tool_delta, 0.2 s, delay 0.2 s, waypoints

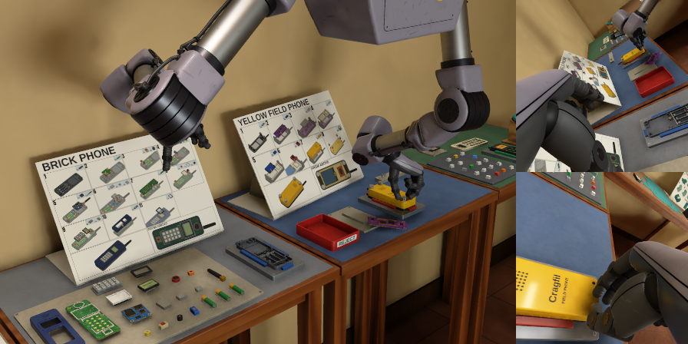R 384 708 1622, -1 100 1, 96 0 27, 19, tips 15 30 124, 22 64 125, 5 64 125, -11 40 66, -27 37 59. L -176 474 1341, 14 99 11, -64 17 -75, 96, tips 15 12 123, 26 -105 124, 5 -106 125, -16 -106 122, -40 -102 103. Base. Camera 767, -1 36 93, 100 3 0

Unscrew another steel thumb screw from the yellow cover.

R500501500499498595499t501500499i500500500m500500500r500500500l500500499 L500500500t500500500m500500500 B500500500
